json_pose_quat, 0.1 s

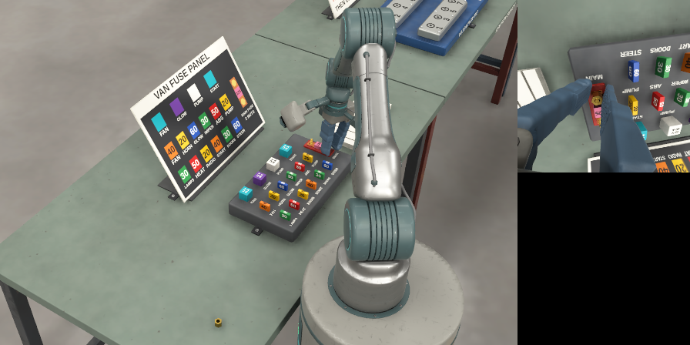R 214 -547 68, 7 8 -99, 65 75 11, 20. Base. Camera 24 973 1346, 18 -72 -67, -97 -25 0
{"arm": {"position": [0.214, -0.547, 0.068], "rotation": [0.019, 0.350, 0.935, 0.050], "gripper": 0.020}, "base": [0.000, 0.000, 0.000]}

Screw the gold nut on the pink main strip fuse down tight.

{"arm": {"position": [0.211, -0.546, 0.072], "rotation": [0.011, 0.190, 0.980, 0.050]}}
